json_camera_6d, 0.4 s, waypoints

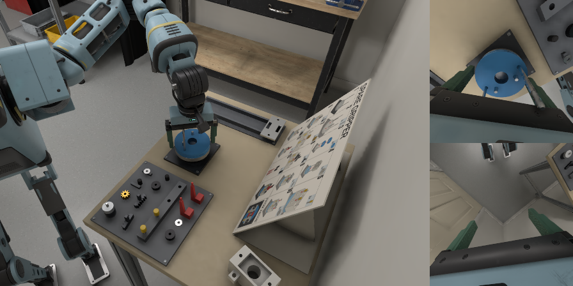R -494 142 351, -3 68 74, 87 -35 35, 110. L -66 -7 886, -3 67 74, -98 12 -15, 110. Base. Camera 1554, 3 -68 -74
{"right": {"position": [-0.494, 0.142, 0.351], "rotation": [-0.496, -0.649, 0.577, 0.868, -0.349, 0.353], "gripper": 0.110}, "left": {"position": [-0.066, -0.007, 0.886], "rotation": [0.188, 0.732, -0.654, -0.982, 0.119, -0.149], "gripper": 0.110}, "base": [0.000, 0.000, 0.000]}

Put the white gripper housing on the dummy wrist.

{"right": {"position": [-0.494, 0.142, 0.351], "rotation": [-0.496, -0.649, 0.577, 0.868, -0.349, 0.353], "gripper": 0.110}, "left": {"position": [-0.065, -0.015, 0.870], "rotation": [0.180, 0.733, -0.656, -0.983, 0.114, -0.142], "gripper": 0.110}, "base": [0.000, 0.000, 0.000]}
